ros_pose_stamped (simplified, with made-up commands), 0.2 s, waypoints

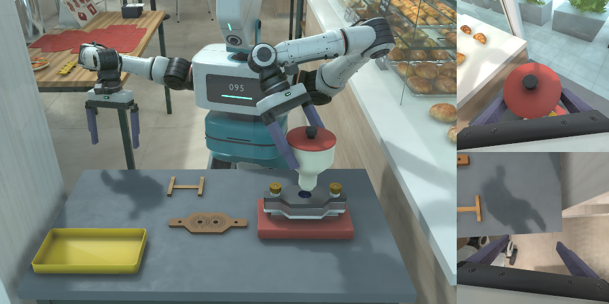R 343 -341 94, 14 1 -99, 8 -100 0, 128. L 465 280 222, 33 56 -76, 86 -50 1, 112. Base. Camera 1384 386 788, -81 -27 -52, -31 95 -3
right_pose: {position: {x: 0.3429, y: -0.3406, z: 0.0939}, orientation: {x: -0.997, y: -0.039, z: -0.069, w: 0.002}}
right_gripper: {position: 0.1280}
left_pose: {position: {x: 0.4654, y: 0.2800, z: 0.2220}, orientation: {x: -0.814, y: -0.468, z: -0.299, w: 0.169}}
left_gripper: {position: 0.1115}
base: {forward: 0.0000, left: 0.0000, turn_left: 0.000}

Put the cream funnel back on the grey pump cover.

right_pose: {position: {x: 0.3433, y: -0.3404, z: 0.0941}, orientation: {x: -0.997, y: -0.039, z: -0.069, w: 0.002}}
left_pose: {position: {x: 0.4584, y: 0.2758, z: 0.2123}, orientation: {x: -0.814, y: -0.469, z: -0.297, w: 0.169}}
left_gripper: {position: 0.1059}
